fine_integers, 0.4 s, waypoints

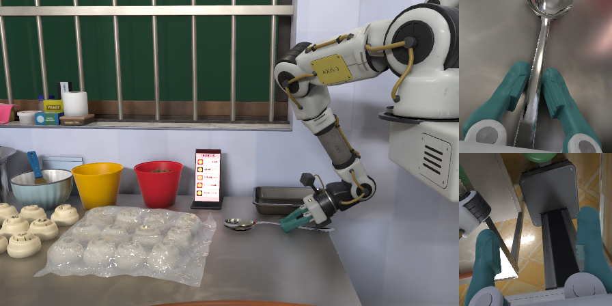R 402 21 319, 0 0 -100, 0 -100 0, 72. L 349 352 16, -6 86 -51, 100 7 0, 10. Camera -552 437 388, 97 6 -22, 6 -100 0
40183,2076,31856,31407,-2,-35,7200,34942,35179,1565,-15327,-16370,-8681,1008

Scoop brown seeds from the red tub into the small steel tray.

40178,2059,31858,31417,-3,-19,7200,34895,35430,4770,-15552,-16313,-8800,759
